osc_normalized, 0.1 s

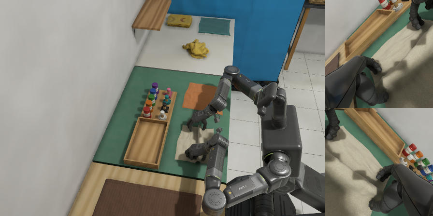R 469 -125 19, 0 0 -100, 98 20 0, 59, tips 15 10 124, 24 84 126, 6 84 126, -10 41 66, -22 40 59. L 450 81 20, 0 0 -100, -99 15 0, 56, tips 15 -11 124, 24 -82 125, 7 -82 125, -10 -40 66, -21 -39 60. Base. Camera 431 1017 1327, 15 -69 -71, -98 -20 -1

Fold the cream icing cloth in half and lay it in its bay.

[-0.002, -0.001, -0.007, 0.000, 0.000, 0.000, -0.23, 0.000, 0.000, 0.000, 0.000, 0.000, 0.000, 0.000, 0.000, 0.000, 0.000, 0.000, 0.000, 0.000, 0.000, 0.000, 0.000, 0.001, -0.007, 0.000, 0.000, 0.000, -0.16, 0.000, 0.000, 0.000, 0.000, 0.000, 0.000, 0.000, 0.000, 0.000, 0.000, 0.000, 0.000, 0.000, 0.000, 0.000, 0.000, 0.000, 0.000]
